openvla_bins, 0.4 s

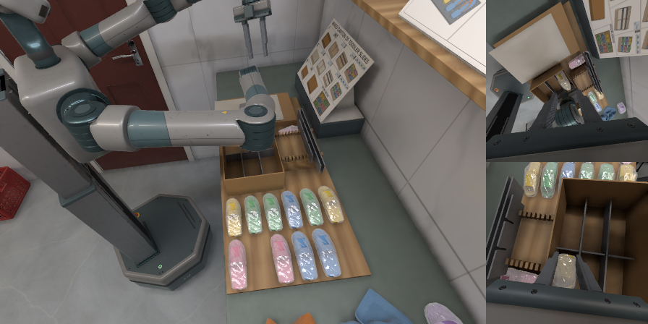R 88 -94 1007, 25 83 49, -97 23 9, 42. L 58 -415 924, 18 88 45, 92 1 -39, 48. Base. Camera 1631, -8 -64 -76

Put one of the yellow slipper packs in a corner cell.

128 130 132 124 128 129 73 128 128 128 128 128 128 95 128 128 128
